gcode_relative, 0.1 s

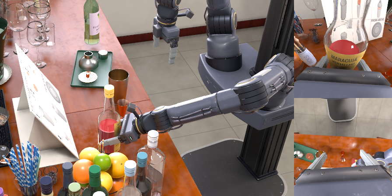R 445 -20 321, 0 0 -100, 0 100 0, 110. L 712 82 96, 71 -50 -50, -57 -82 0, 78. Base. Camera 1232 1271 1294, -39 -68 -62, -89 45 6

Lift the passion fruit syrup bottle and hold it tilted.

T2 G91 G1 X0.0 Y0.0 Z0.0 A0.0 B-0.3 C0.0 S68.4
